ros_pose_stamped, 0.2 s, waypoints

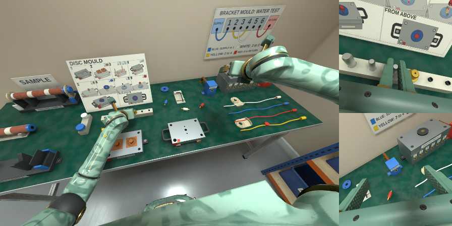R 529 -389 291, 76 -31 -56, -39 -92 -1, 110. L 617 143 62, 82 1 -58, 1 -100 0, 11. Base. Head -12 51. Camera 151 -16 560, 62 -13 -78, -21 -98 0
right_pose: {position: {x: 0.5292, y: -0.3891, z: 0.2914}, orientation: {x: 0.866, y: -0.180, z: 0.458, w: 0.086}}
right_gripper: {position: 0.1100}
left_pose: {position: {x: 0.6168, y: 0.1426, z: 0.0622}, orientation: {x: -0.888, y: -0.004, z: -0.460, w: 0.003}}
left_gripper: {position: 0.0106}
base: {forward: 0.0000, left: 0.0000, turn_left: 0.000}
head: {pan: -0.208, tilt: 0.889}

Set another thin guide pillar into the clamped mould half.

right_pose: {position: {x: 0.5290, y: -0.3889, z: 0.2916}, orientation: {x: 0.866, y: -0.180, z: 0.459, w: 0.086}}
left_pose: {position: {x: 0.6174, y: 0.1434, z: 0.0697}, orientation: {x: -0.888, y: -0.005, z: -0.461, w: 0.002}}
left_gripper: {position: 0.0008}
